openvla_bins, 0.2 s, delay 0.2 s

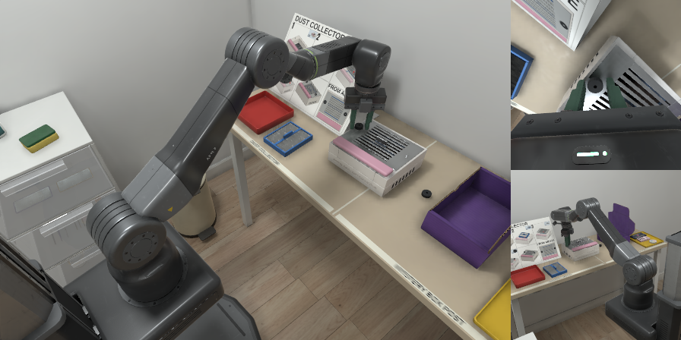R 323 -141 1036, 7 69 72, 99 5 -15, 33. Camera 765, -7 -69 -72

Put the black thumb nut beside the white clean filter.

128 128 128 134 190 192 78
